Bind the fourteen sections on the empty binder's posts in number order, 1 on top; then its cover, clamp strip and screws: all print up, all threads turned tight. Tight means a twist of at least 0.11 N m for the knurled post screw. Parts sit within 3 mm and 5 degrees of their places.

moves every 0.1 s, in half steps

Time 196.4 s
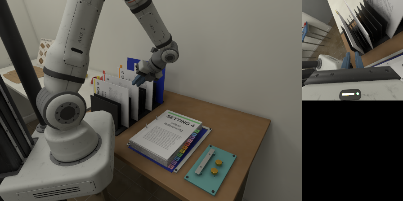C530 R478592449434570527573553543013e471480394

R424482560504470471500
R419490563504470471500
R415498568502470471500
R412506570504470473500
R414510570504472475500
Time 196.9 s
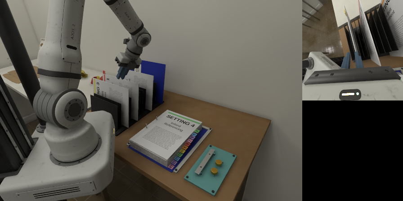C530 R457590465448584513570534563013e455476399

R415512568504474475500
R426510560503476477500
R443508547502482484500
R466504530502490490500
R486502514501496496500
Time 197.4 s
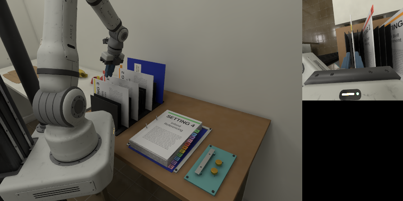C530 R440592479461592507562521576013e446478406

hold
hold
hold
hold
R499516496
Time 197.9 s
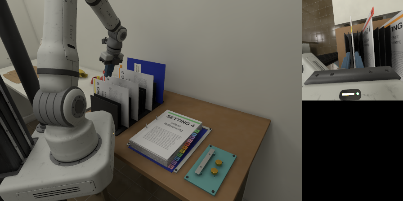C530 R440592479461592507562521576013e446478407

R497536494
R495550493
R495550493
R495546493
R495540493
